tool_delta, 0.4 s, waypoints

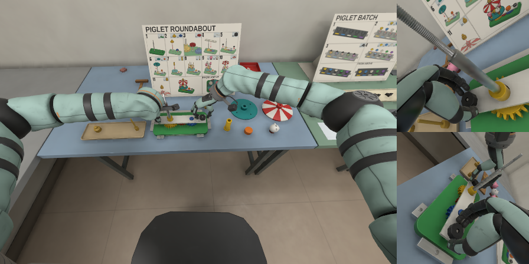R 16 462 379, 0 100 0, -100 0 6, 31, tips 12 18 104, 21 61 106, 6 62 106. L -173 463 371, 2 100 1, 46 0 -89, 29, tips 13 -19 104, 21 -60 105, 5 -61 105. Base. Head 1 46. Camera 517, 0 84 54, 100 0 0

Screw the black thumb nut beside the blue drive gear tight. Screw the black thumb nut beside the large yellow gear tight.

R502501500499500491501t500500500m500500500 L499501500501499492502t500501500i499499500m500500500 B500500500
